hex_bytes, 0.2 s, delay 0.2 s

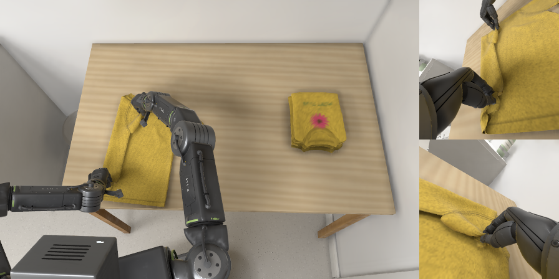R -300 1120 619, -6 100 5, -80 -8 60, 0, tips 15 32 105, 17 45 106, 4 41 106, -10 38 103, -23 39 92. L -392 1123 340, 0 100 0, 21 0 -98, 0, tips 10 -33 105, 17 -44 106, 6 -45 106, -11 -39 102, -23 -40 91. Base. Camera 1952, -3 91 41, 100 4 0

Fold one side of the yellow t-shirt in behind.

81A83A7B285F7FB80FFFE800800800800800800800800800800800800800800800800800800800800800FFF800800800800800800800800800800800800800800800800800800
